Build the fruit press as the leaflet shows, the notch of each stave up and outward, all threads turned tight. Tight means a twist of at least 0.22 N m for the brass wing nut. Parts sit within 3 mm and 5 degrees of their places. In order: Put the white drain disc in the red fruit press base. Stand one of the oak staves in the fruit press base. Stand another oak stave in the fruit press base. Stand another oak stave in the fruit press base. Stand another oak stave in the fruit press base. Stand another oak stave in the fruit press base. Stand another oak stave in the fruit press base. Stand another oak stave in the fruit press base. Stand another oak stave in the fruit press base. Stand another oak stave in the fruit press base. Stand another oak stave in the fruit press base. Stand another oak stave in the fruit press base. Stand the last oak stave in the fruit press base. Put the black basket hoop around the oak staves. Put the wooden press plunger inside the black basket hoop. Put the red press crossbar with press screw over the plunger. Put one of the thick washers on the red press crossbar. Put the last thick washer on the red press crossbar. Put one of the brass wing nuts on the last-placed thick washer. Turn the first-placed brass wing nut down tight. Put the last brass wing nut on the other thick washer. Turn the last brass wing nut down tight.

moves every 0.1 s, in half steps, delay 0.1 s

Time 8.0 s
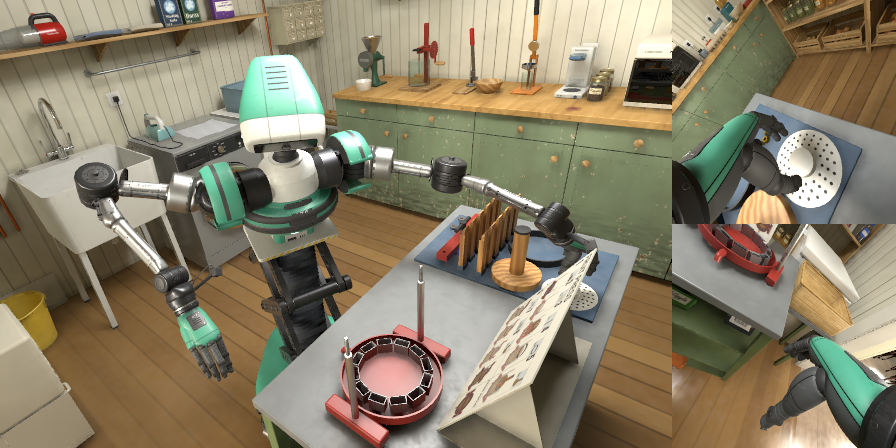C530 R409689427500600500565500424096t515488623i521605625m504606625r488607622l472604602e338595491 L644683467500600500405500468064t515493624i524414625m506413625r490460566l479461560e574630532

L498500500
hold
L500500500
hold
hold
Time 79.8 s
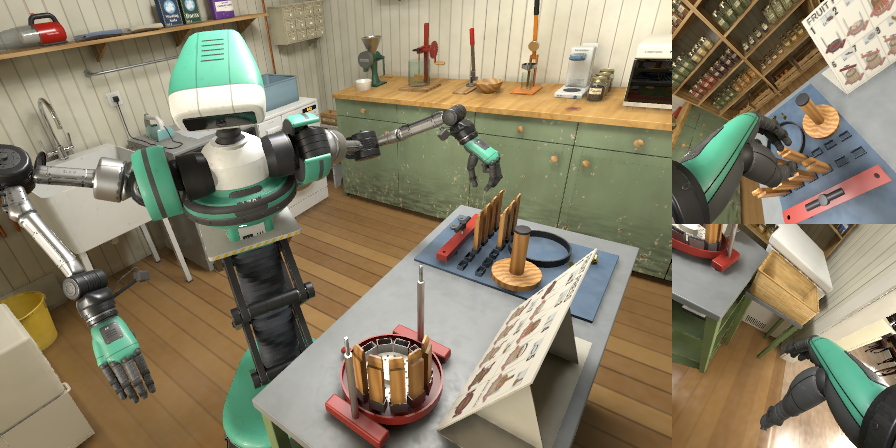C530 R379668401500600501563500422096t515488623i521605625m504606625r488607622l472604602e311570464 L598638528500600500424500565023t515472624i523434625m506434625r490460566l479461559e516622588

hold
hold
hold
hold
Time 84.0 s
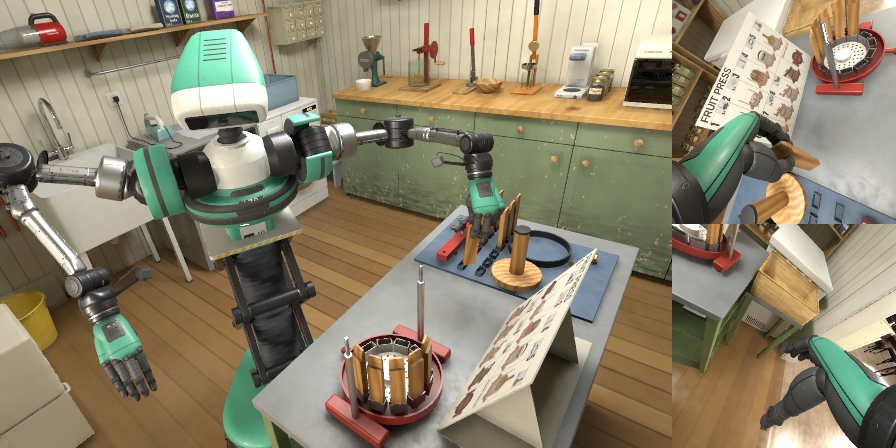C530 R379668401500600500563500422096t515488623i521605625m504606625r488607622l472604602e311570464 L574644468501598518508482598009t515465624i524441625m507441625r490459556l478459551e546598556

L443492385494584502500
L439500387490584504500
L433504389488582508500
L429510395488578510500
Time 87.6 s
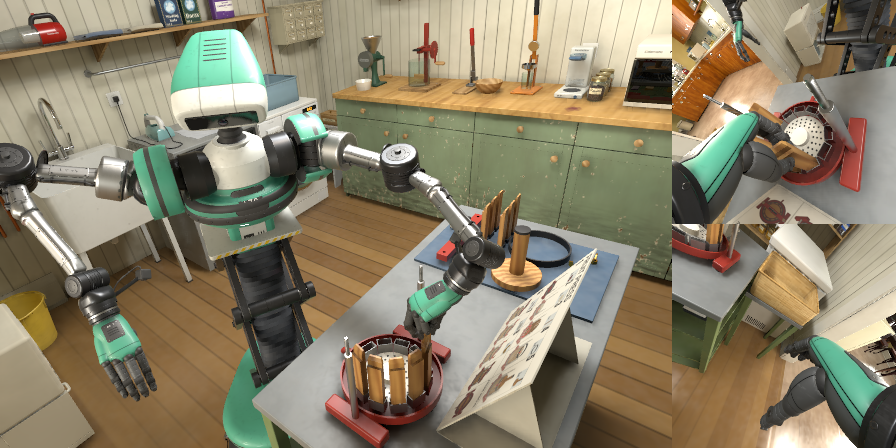C530 R379668401500600500563500422096t515488623i521605625m504606625r488607622l472604602e311570464 L532665410500600500600500505009t515465624i524441625m507441625r490457556l478458550e532600485

Lt500497499i500502499m500502499
Lt501500500i500499500m500499500
Lt500501500i500498500m500498500
Lt500501500i500498500m500498500
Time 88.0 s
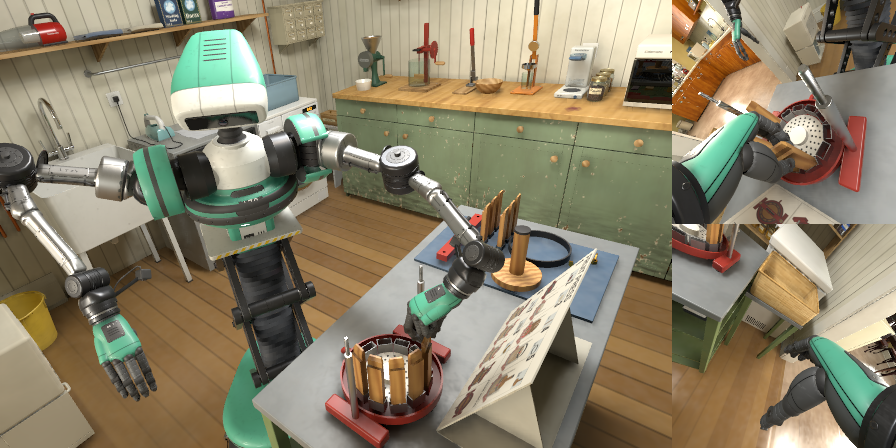C530 R379668401500600500563500422096t515488623i521605625m504606625r488607622l472604602e311570464 L532666410500600500600500505012t515467625i524440625m507440626r490457556l478458550e532602484

Lt500502500i500497500m500498500
Lt500505500i500495500m500495500r500501501l500501501
Lm500495500r500501502l501503503
Lr500500505l500501504
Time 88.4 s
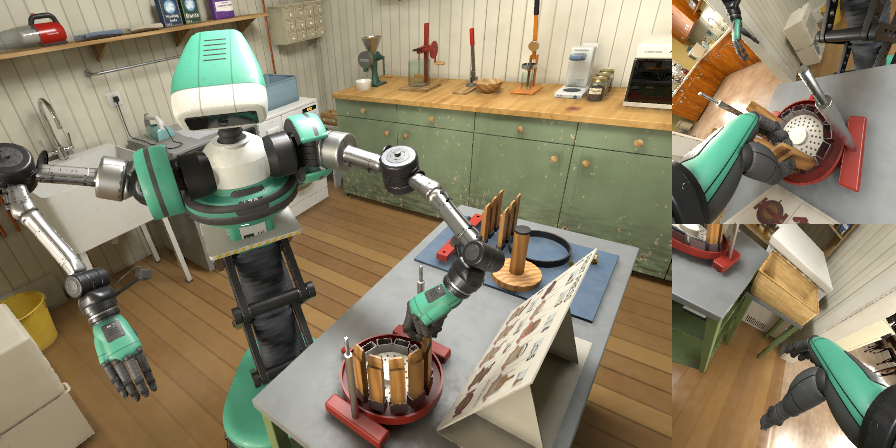C530 R379668401500600500563500422096t515488623i521605625m504606625r488607622l472604602e311570464 L532666410500600500600500505020t515471625i524436625m507436626r490458556l478459551e532602484

L500500500r500501504l501502504
Lm499500500r500501507l501501505
hold
L500494500r500501504l500499503
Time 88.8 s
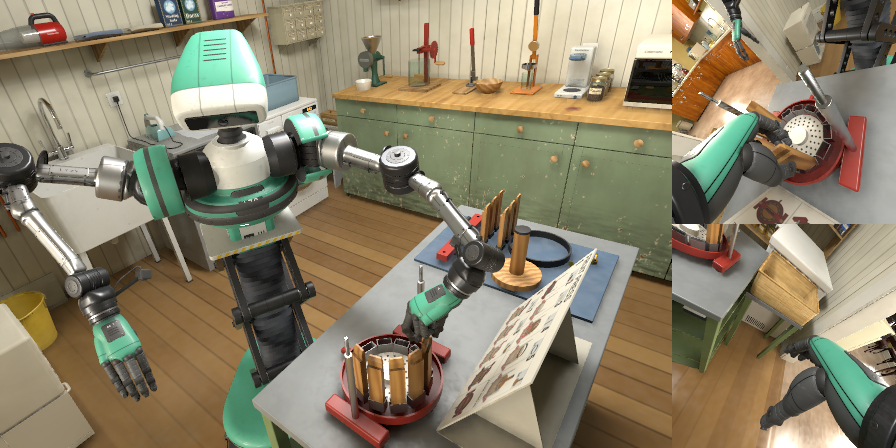C530 R379668401500600500563500422096t515488623i521605625m504606625r488607622l472604602e311570464 L532666410500600500600500505023t515472624i524434625m506434626r490459564l479461558e532602484

L500470500r500500502l500500502
L500446502r500500501
L506438508500496500500
L516444516502490500500e518466526
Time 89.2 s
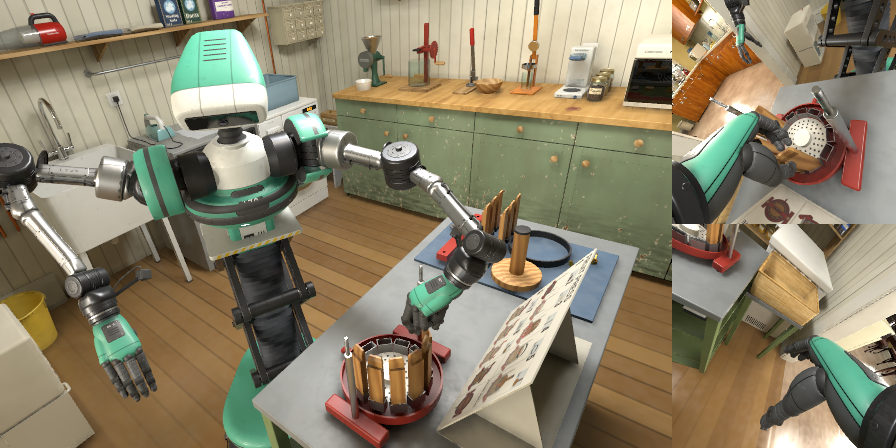C530 R379668401500600500563500422096t515488623i521605625m504606625r488607622l472604602e311570464 L532659411500600500600500506023t515472624i524434625m506434626r490460566l479461559e533599485

L542456537502480502500e535472550
L567472561500468502500e551478585
L581486583500458502500
L581492597500450500500
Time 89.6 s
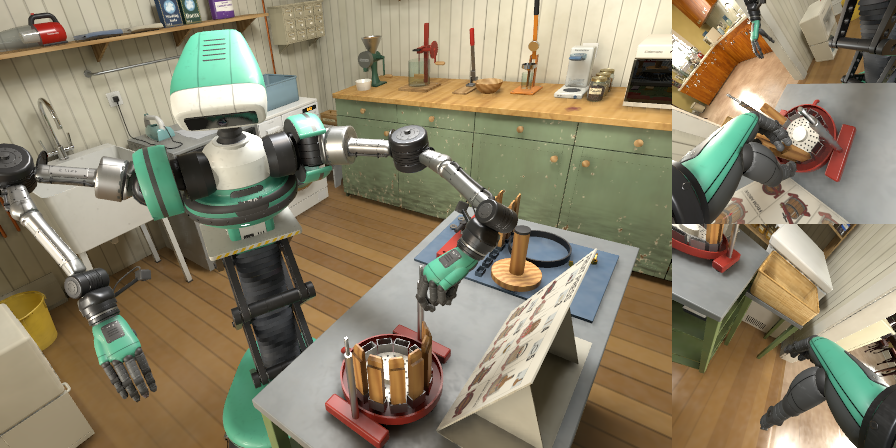C530 R379668401500600500563500422096t515488623i521605625m504606625r488607622l472604602e311570464 L543651420500600500597500524023t515472624i524434625m506434626r490460566l479461559e540593497

L569498609500444500500
L557498615500440502500
L547502621500438502500
L542504624500436502500
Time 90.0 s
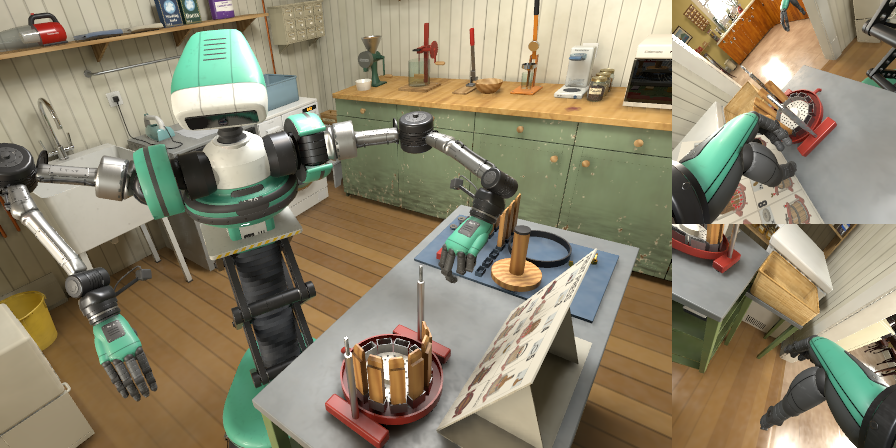C530 R380668401500600500563500422096t515488623i521605625m504606625r488607622l472604602e311570464 L557650443499600500579500562023t515473625i524434625m506434626r490460566l479461559e549593528

L542504626500432502500
L544506625502430502500e450540645
L545506621502430502500e442544625
L549506619502430500500e431542613
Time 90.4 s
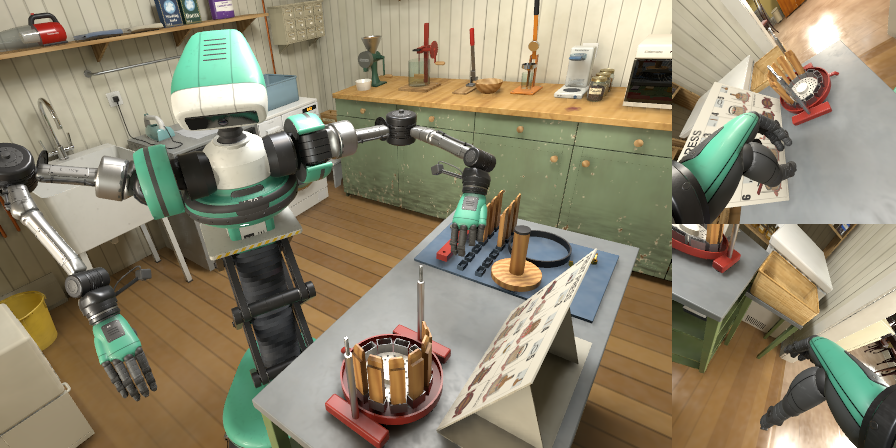C530 R379668401500600500563500422096t515488623i521605625m504606625r488607622l472604602e311570464 L567651470499600499539501592023t515473625i524434625m506434626r490460566l479461559e543600562

L553504617502432500500e429532595
L557504617502432500500
L561502615502432502500
L565502613502434502500
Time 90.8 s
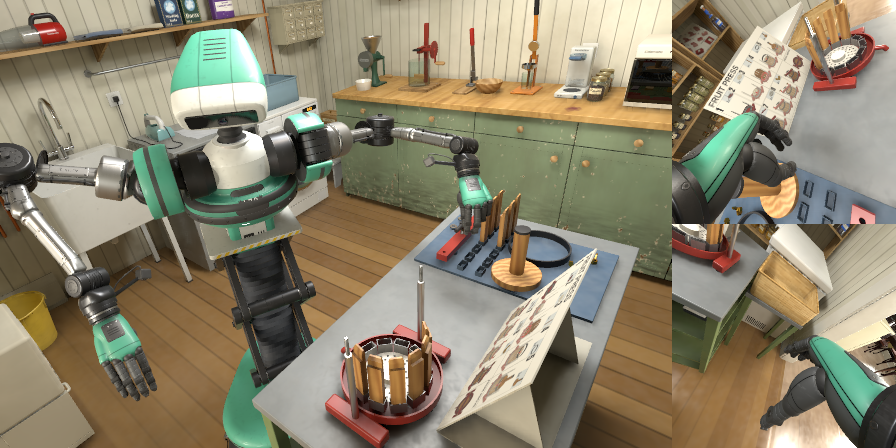C530 R379668401500600500563500422096t515488623i521605625m504606625r488607622l472604602e311570464 L580652497499600499482500598023t515473625i524434625m506434626r490460566l479461559e525607586

L567502609502438500500e454504539
L569502609502442500500e462504528
L571502609502446500500e474500518
L569502607502450500500e480494514
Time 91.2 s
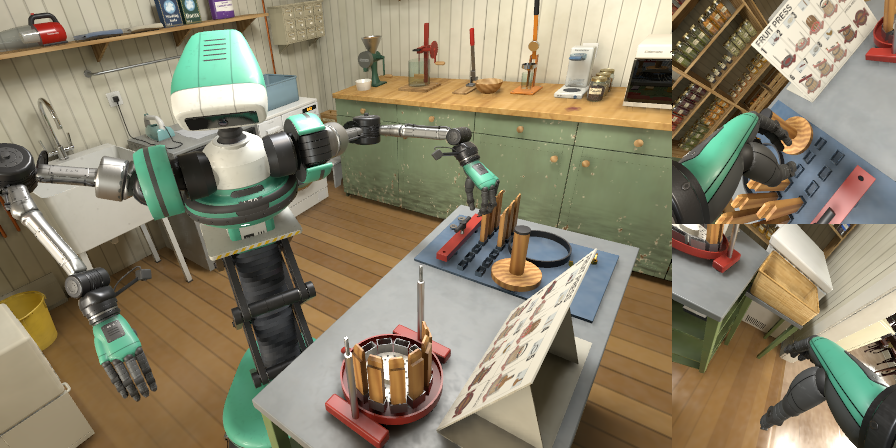C530 R379668401500600500563500422096t515488623i521605625m504606625r488607622l472604602e311570464 L594652518499600500446500584023t515473625i524434625m506434626r490460566l479461559e518608591

L563504601502456500500e488498508
L555504585502466500500
L533514550502482500500
L512520516
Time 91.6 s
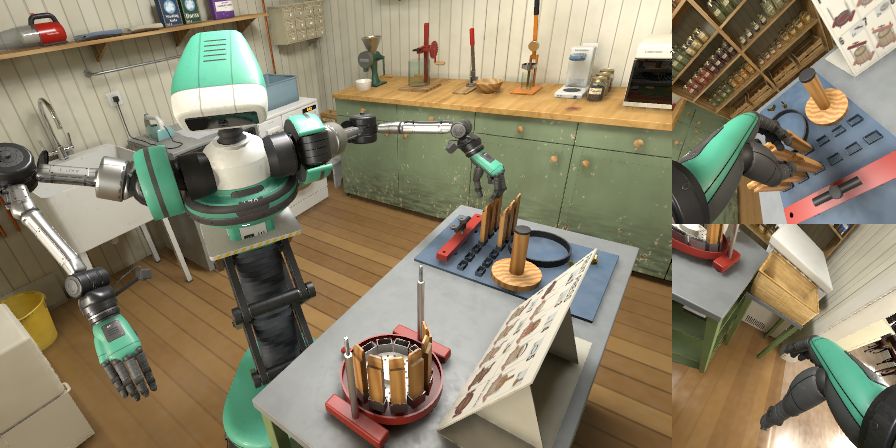C530 R379668401500600500563500422096t515488623i521605625m504606625r488607622l472604602e311570464 L606653538499600500424499565023t515473625i524434625m506434626r490460566l479461559e515608593

L500516500
L498506498500500498500
hold
hold
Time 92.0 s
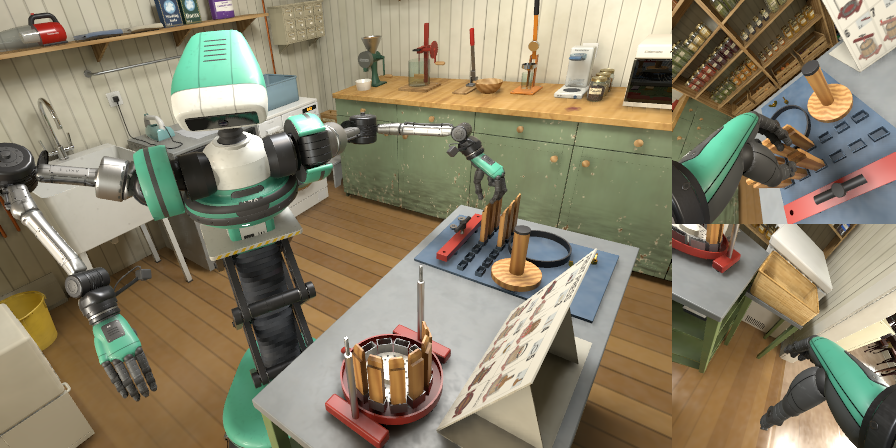C530 R379668401500600500563500422096t515488623i521605625m504606625r488607622l472604602e311570464 L607656538500600500423500564023t515473625i524434625m506434626r490460566l479461559e515608594

hold
L502524496
L504548494502502500500t500497500i500502500m500503500
L504558496t500494500i500505500m500505500
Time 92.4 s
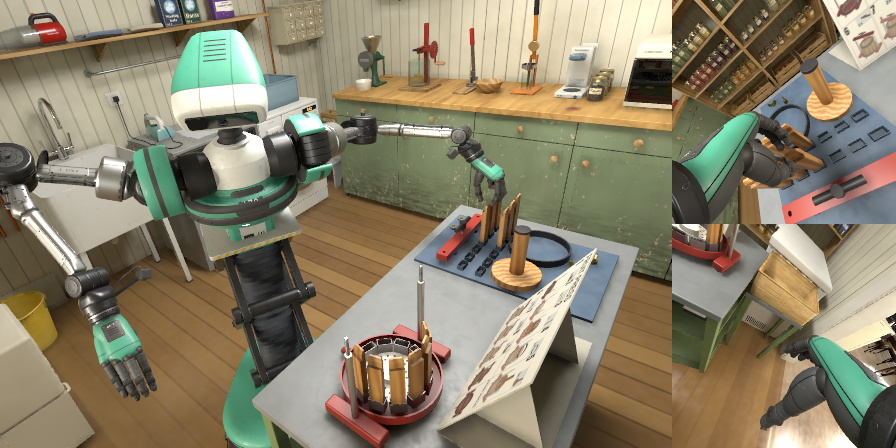C530 R379668401500600500563500422096t515488623i521605625m504606625r488607622l472604602e311570464 L607659538500600500423499564023t515472625i524434625m506434626r490460566l479461559e515608593

L502554498m500505500
L500532500t500495500i500505500m500506500
L498510500t500495500i500505500m500506500
Lt500500499i500505500m500501500
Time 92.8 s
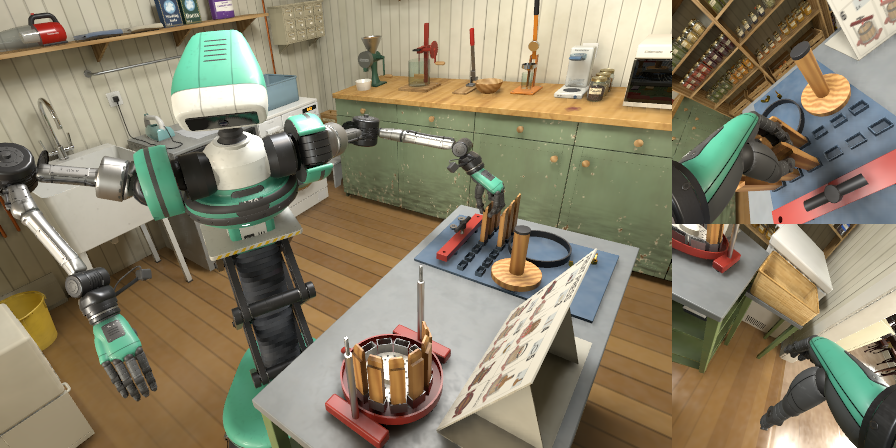C530 R380668401500600500563500422096t515488623i521605625m504606625r488607622l472604602e311570464 L607668537500600501424499565012t515467625i524440625m506440626r490460566l479461559e516609592

Lt500496499i499501500m500502499
Lt501491497i499502499m500504498r500500499l500499499
L502496500t502485496i499504498m500506497r500500497l501500497
L502474500i499506498l501499497
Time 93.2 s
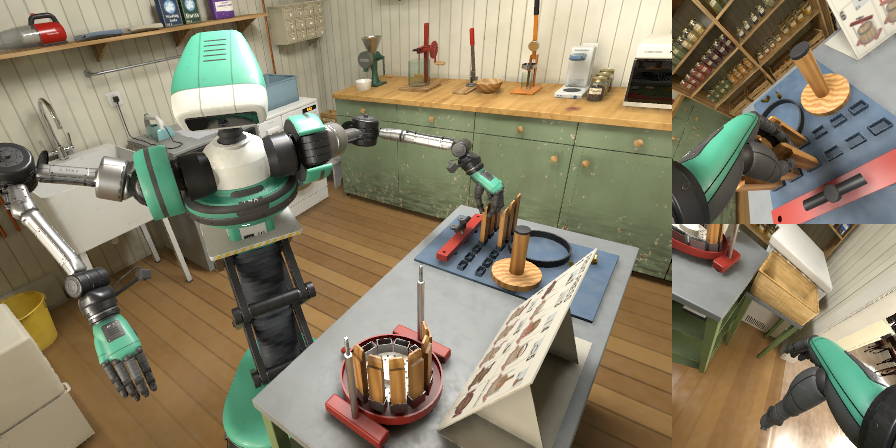C530 R379668401500600500563500422096t515488623i521605625m504606625r488607622l472604602e311570464 L607668537500600501424499565010t515466624i524441626m506441626r490460565l478461559e516609593

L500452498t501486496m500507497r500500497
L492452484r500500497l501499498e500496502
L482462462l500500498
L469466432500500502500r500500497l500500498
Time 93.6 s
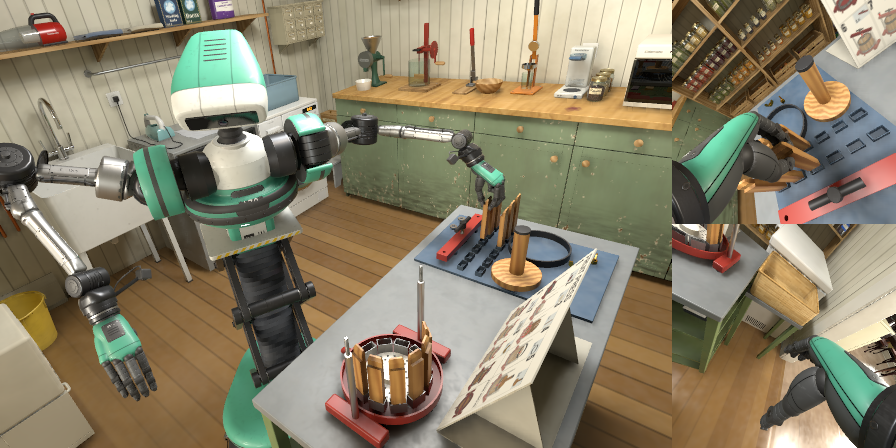C530 R379668401500600500563500422096t515488623i521605625m504606625r488607622l472604602e311570464 L606660535500600501424499565009t515465624i524441626m507441626r490460562l479460555e516608593

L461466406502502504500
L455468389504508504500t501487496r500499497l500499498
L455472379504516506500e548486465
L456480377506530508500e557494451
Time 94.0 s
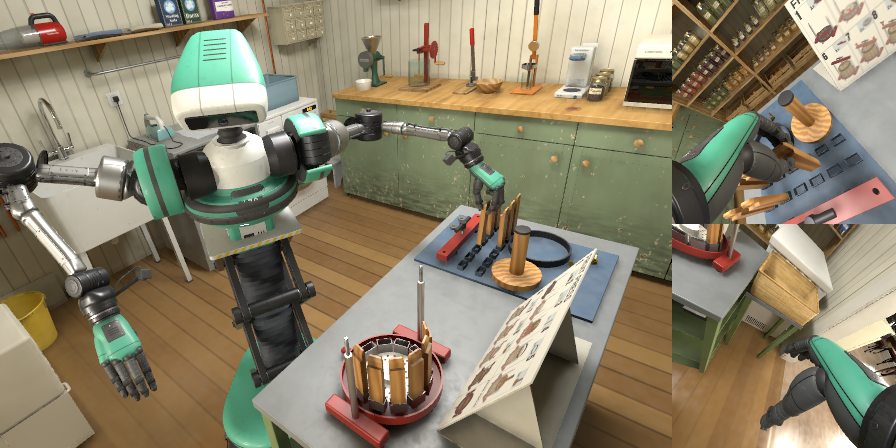C530 R379668401500600500563500422096t515488623i521605625m504606625r488607622l472604602e311570464 L597653515498600503426496568004t515462623i524443625m507443625r490459559l478460553e520604591

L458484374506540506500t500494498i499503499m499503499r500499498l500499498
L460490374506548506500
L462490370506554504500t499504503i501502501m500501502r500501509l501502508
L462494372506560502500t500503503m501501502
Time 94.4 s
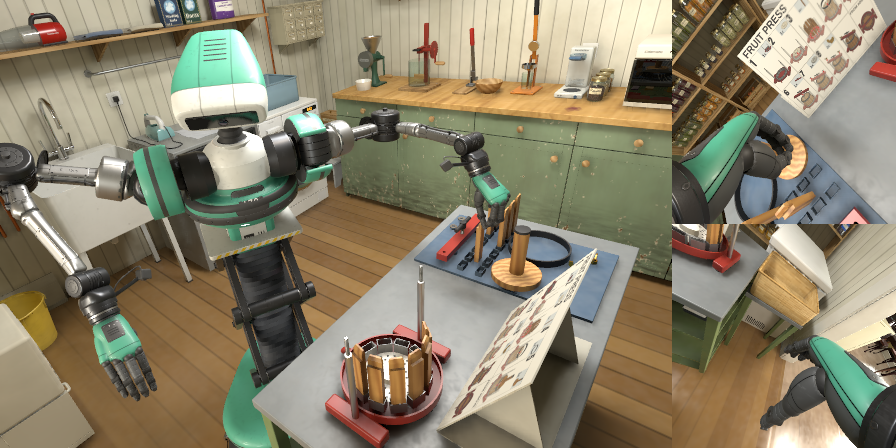C530 R380668401500600500563500422096t515488623i521605625m504606625r488607622l472604602e311570464 L588650488495599509451489586000t515456622i523446624m506447623r490458557l478459551e533602579

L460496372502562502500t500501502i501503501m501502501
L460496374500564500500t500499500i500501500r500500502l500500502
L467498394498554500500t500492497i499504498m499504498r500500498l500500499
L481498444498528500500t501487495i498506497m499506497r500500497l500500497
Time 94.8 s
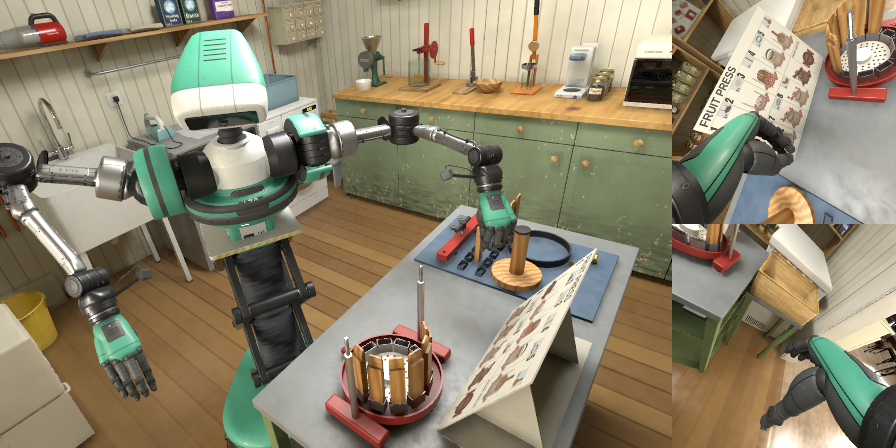C530 R379668401500600500563500422096t515488623i521605625m504606625r488607622l472604602e311570464 L580650461499599513495487599000t515458624i524448626m507448625r490460566l479461560e545598558

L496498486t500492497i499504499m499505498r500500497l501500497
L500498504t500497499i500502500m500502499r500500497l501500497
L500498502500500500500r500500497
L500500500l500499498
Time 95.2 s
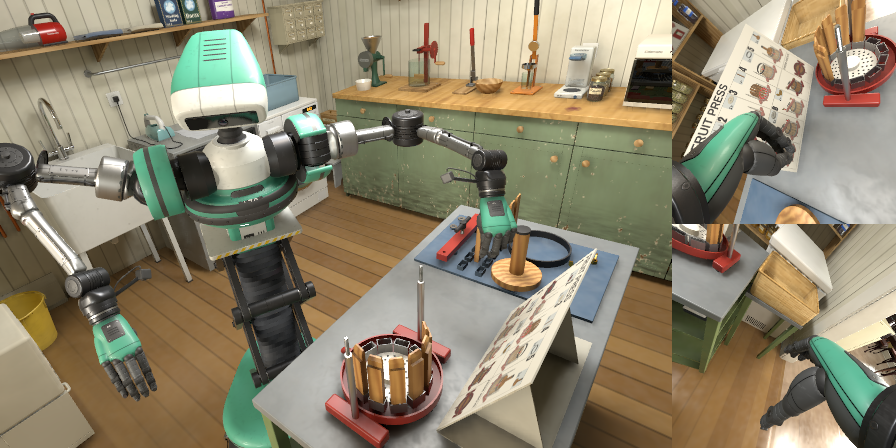C530 R379668401500600500563500422096t515488623i521605625m504606625r488607622l472604602e311570464 L578650457500599513502487599000t515457624i524448625m506449625r490460562l479461556e547597551

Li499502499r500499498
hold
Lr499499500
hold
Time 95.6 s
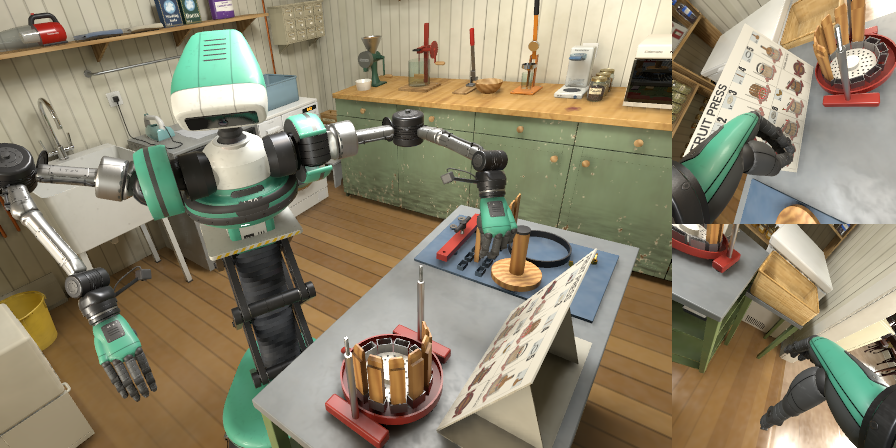C530 R379668401500600500563500422096t515488623i521605625m504606625r488607622l472604602e311570464 L578650457500599513502487599000t515457624i524448625m506449625r490459560l479460555e547597551

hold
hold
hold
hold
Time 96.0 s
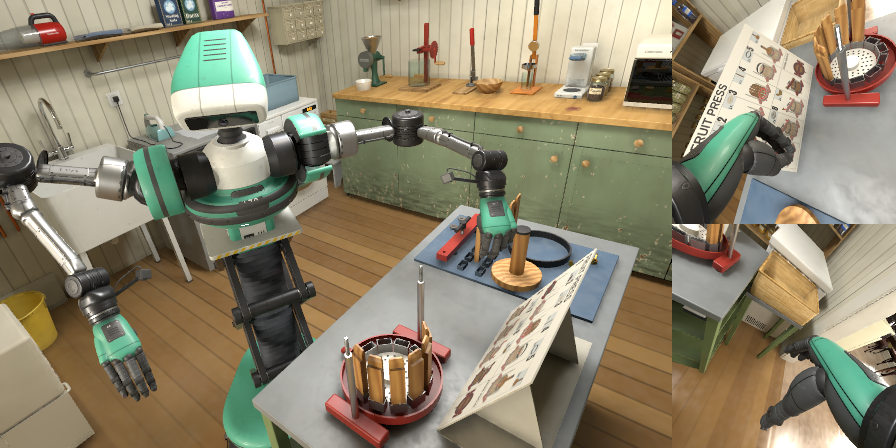C530 R379668401500600500563500422096t515488623i521605625m504606625r488607622l472604602e311570464 L578650457500599513502487599000t515457624i524448625m506449625r490459560l479460555e547597551

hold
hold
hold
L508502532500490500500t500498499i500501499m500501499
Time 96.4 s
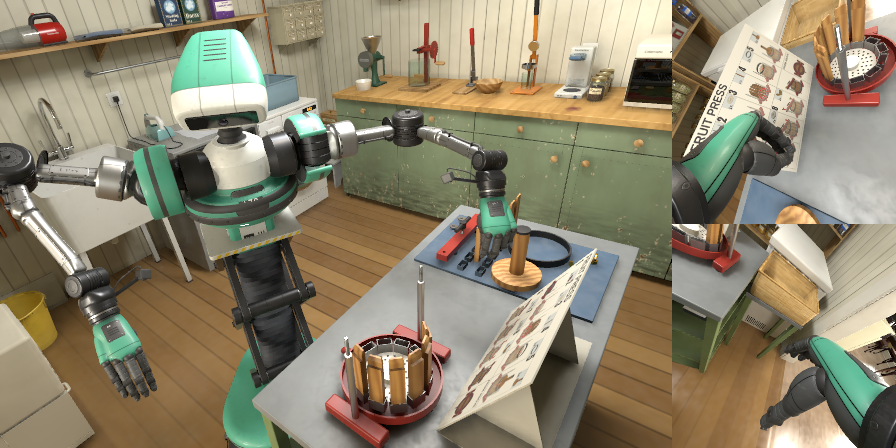C530 R379668401500600500563500422096t515488623i521605625m504606625r488607622l472604602e311570464 L578650457500599513502487599000t515457624i524448625m506449625r490459560l479460555e547597551

L517506570498478500500t500504500i500496500m500496500r500500502l500500502
L527510602496460500500t500511501i501489501m500488501r500502503
L533512620496444500500t500515501i500487501m500486501r500502504
L540512626494434498500i500490500m500489500l500500502
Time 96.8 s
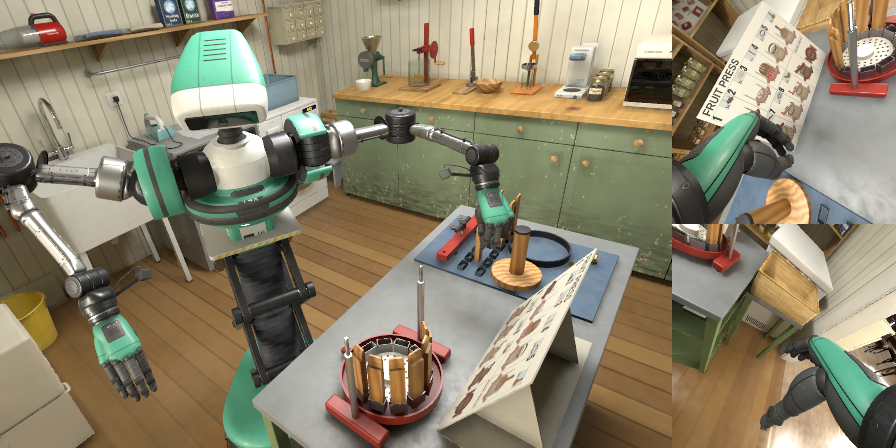C530 R380668401500600500563500422096t515488623i521605625m504606625r488607622l472604602e311570464 L584652476497599511474489596013t515467625i524439626m506439626r490461563l479460557e540599568

L544508625492430496500r500500502e435514593
L540504626492430494500r500499501l500500502e429512585
L535498622492436492500r500499501e429508573
L527498606494454494500e439506555
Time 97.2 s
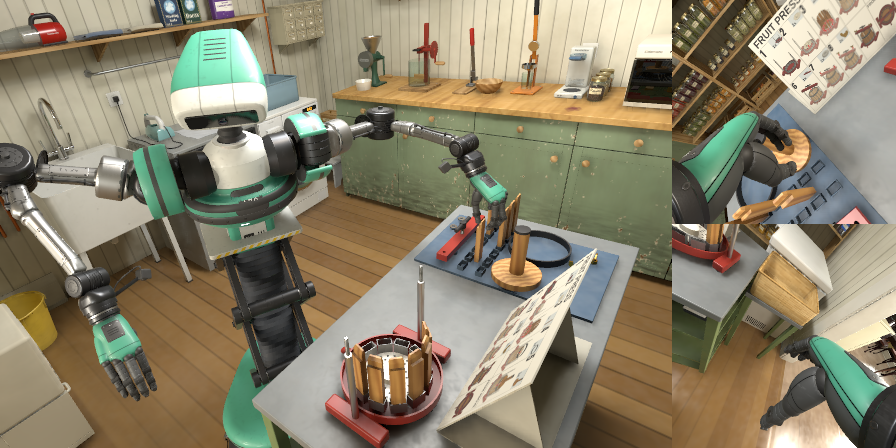C530 R379668401500600500563500422096t515488623i521605625m504606625r488607622l472604602e311570464 L592652499497600503435496576024t515473625i524434625m506433625r490460565l478460559e529601583

L521500580496470496500l501501501
L513510542
L504520514500496498500
L500518502
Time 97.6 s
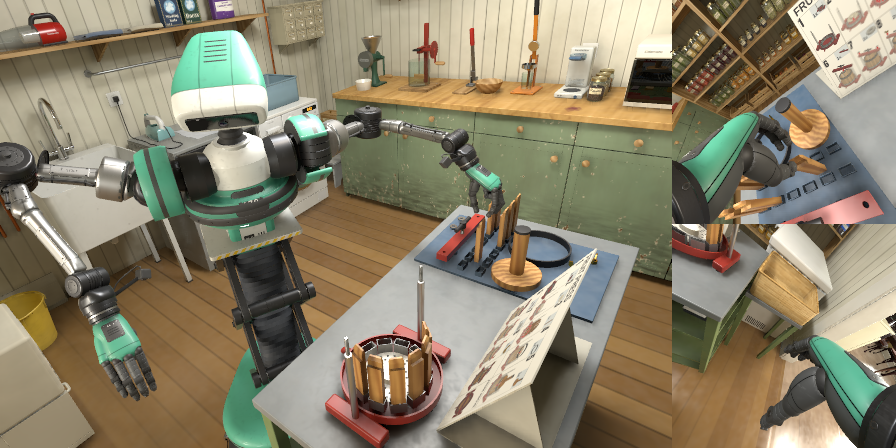C530 R379668401500600500563500422096t515488623i521605625m504606625r488607622l472604602e312570464 L595654513500600500422500562024t515473625i524434625m506433625r490460566l479461560e519602591

hold
hold
hold
hold
L500526502502502502500
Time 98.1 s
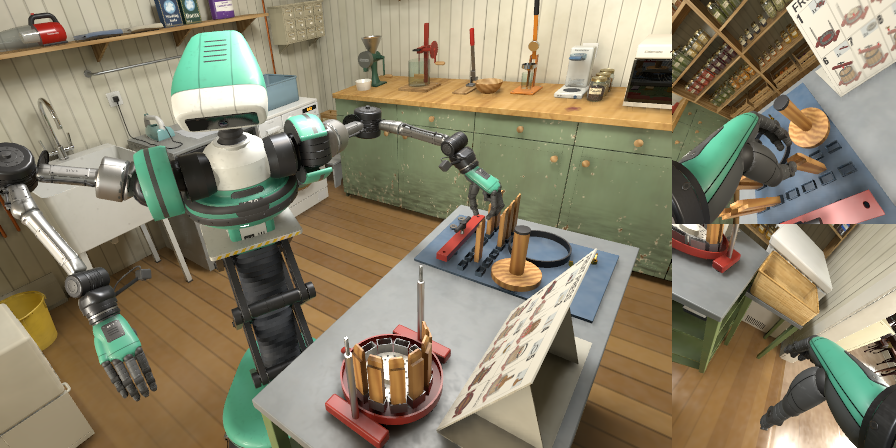C530 R379668401500600500563500422096t515488623i521605625m504606625r488607622l472604602e312570464 L595655514500600500421501562024t515473625i524434625m506433625r490460566l479461560e519602591

L500552506t500496500i500503500m500502500
L500562506t500494500i500505500m500505500
L500556502t500494500e504506498
L498534500t500494500i500505500m500505500e502510498
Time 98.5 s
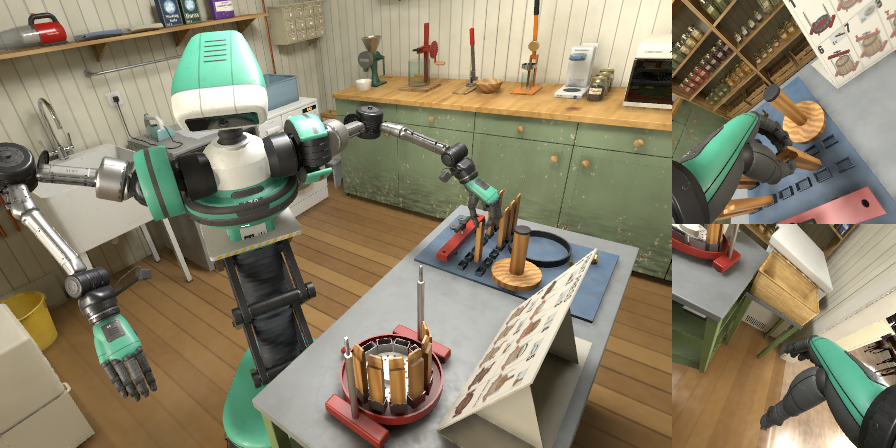C530 R380668401500600500563500422096t515488623i521605625m504606625r488607622l472604602e311570464 L595667514499600501422499563015t515468625i524438625m506437625r490460566l479461560e520602591

L498510500t500495500i500505500m500505500e500504500
Lt500499499i500503500m500505500
Lt500495498m500501499
Lt501489496i499503498m500502498r500500498l500500498
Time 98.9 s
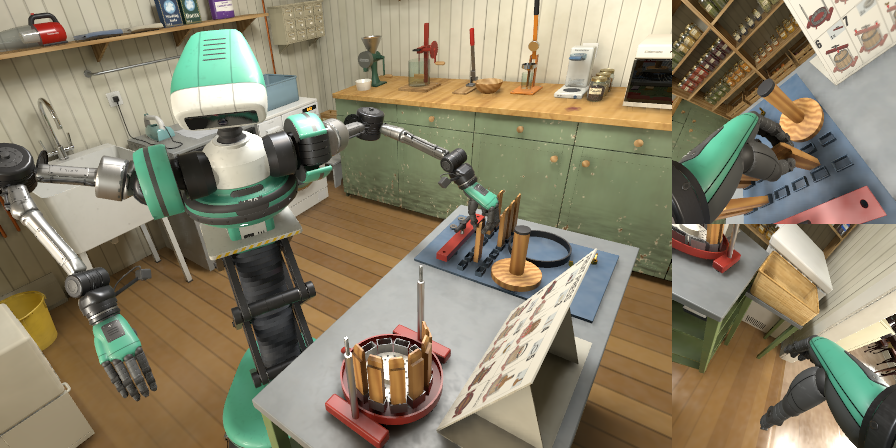C530 R379668401500600500563500422096t515488623i521605625m504606625r488607622l472604602e311570464 L595668514500600500422499563012t515467625i524441626m506441626r490460566l479461560e520603591

L502494500t501485496i498505498m500504498r500500497
L500472500t501486496i498506498m500505498l501500497
L498450496500502500500m499506497r500500497
L492446482500508500500i499508497r500500497l501499497
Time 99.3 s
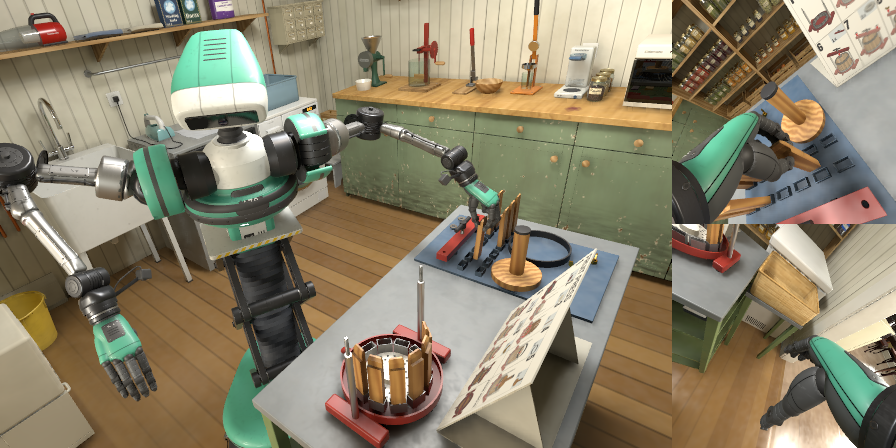C530 R380668401500600500563500422096t515488623i521605625m504606625r488607622l472604602e311570464 L595663514500600500422500563009t515464624i523440626m506440625r490460563l479461557e520602591

L484452462500518500500r500500497
L469454432500532502500r500500497l500500498
L459452406502544502500i499507498r500499497l500500498e540502466
L453452391502556502500e549504455
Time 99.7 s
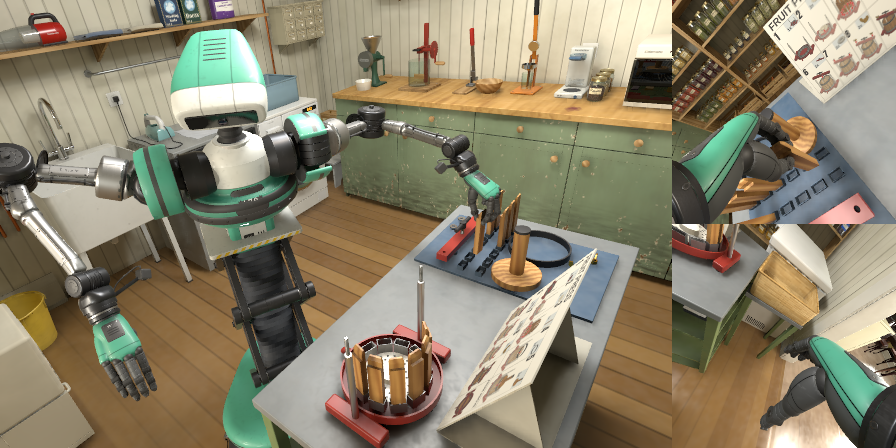C530 R379668401500600500563500422096t515488623i521605625m504606625r488607622l472604602e311570464 L589653501499600501438499578009t515464624i524440625m506440625r490460559l479460554e524601587

L451456383502564502500r500499498l500499498e557500443
L453460379502568502500e565490425
L453476379504572502500e567488409
L454486375502574500500r500499499l500499499
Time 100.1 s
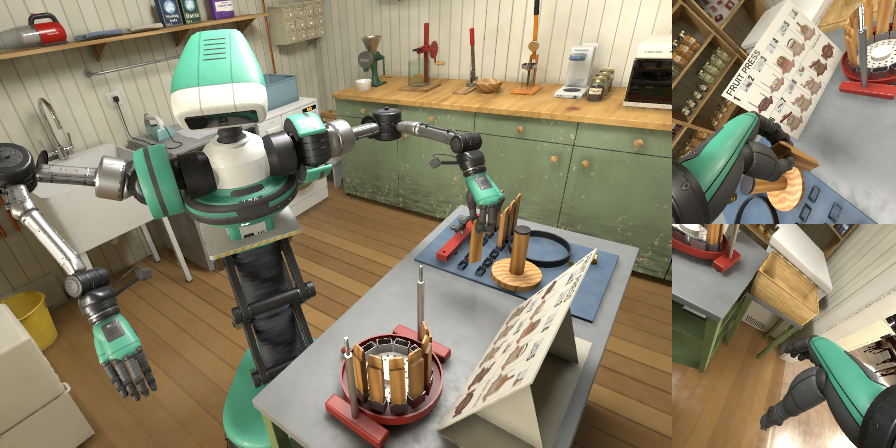C530 R379668401500600500563500422096t515488623i521605625m504606625r488607622l472604602e311570464 L580646479499600504476496597009t515464624i524440625m506440625r490459557l479459552e534601577

L458496372500576500500
L462508372500576500500
L462516374498574500500r499499499
L455518379496572500500
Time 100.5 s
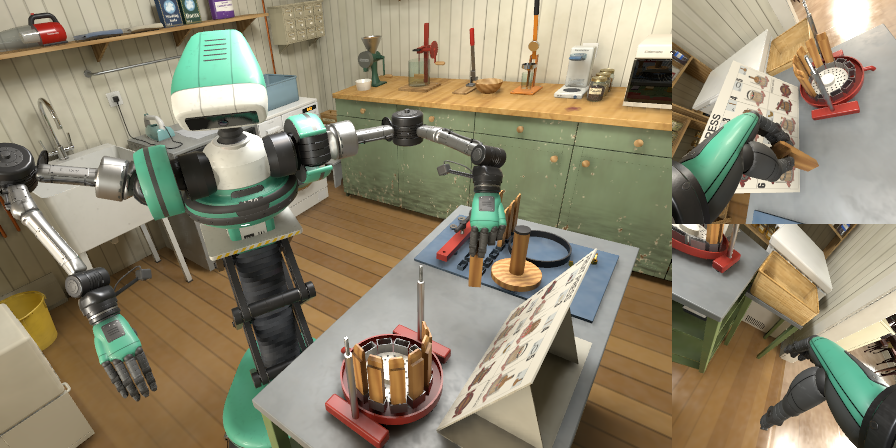C530 R379668401500600500563500422096t515488623i521605625m504606625r488607622l472604602e311570464 L570647449501600505538495592009t515464624i524440625m506440625r490458556l478458551e549596544

L443518383494568500500
L425514397494562502500e495498378
L405510415496554502500e487496402
L387502439496542502500
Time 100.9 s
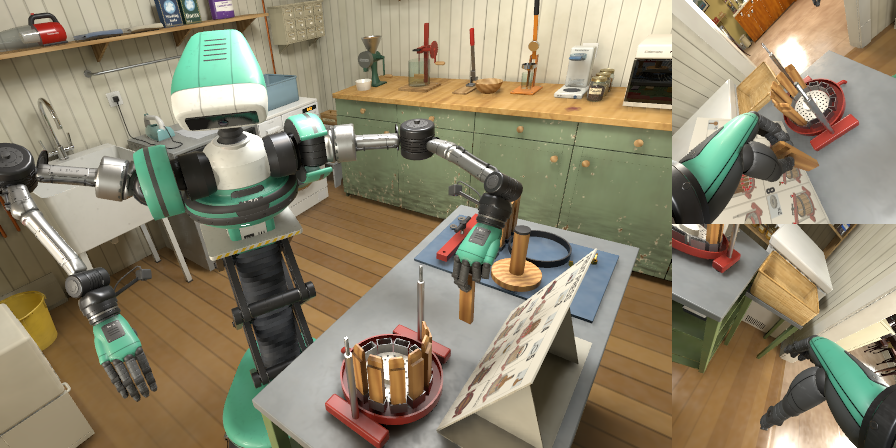C530 R380668401500600500563500422096t515488623i521605625m504606625r488607622l472604602e311570464 L557650429500600502572498569009t515464624i524440625m506440625r490458556l478458551e549596523

L380500461498528502500
L394502477498512500500
L418506485
L456518493e500500498
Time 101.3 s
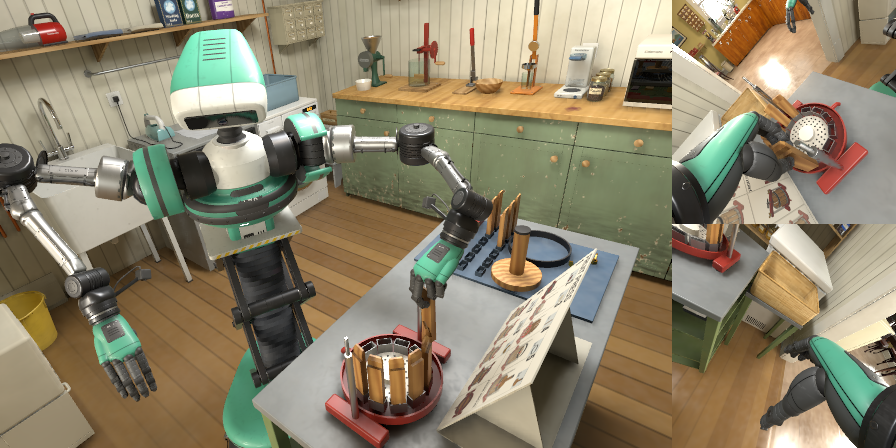C530 R379668401500600500563500422096t515488623i521605625m504606625r488607622l472604602e311570464 L532651421500600501583499555009t515464624i524440625m506440625r490458556l478458551e547597514

L486526496e500502498
L500522500
L502512500
hold
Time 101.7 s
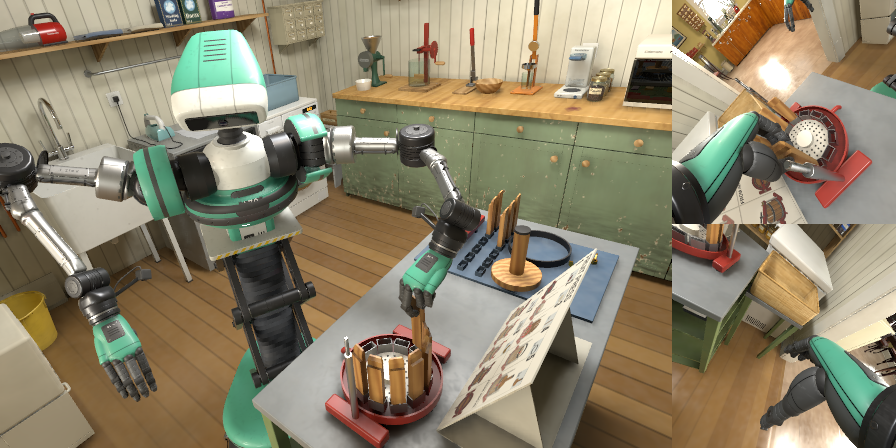C530 R380668401500600500563500422096t515488623i521605625m504606625r488607622l472604602e311570464 L530656420500600501583500556009t515464624i524440625m506440625r490458556l478458551e547597513

L500500500
hold
hold
L496506506500500502500
L494514510
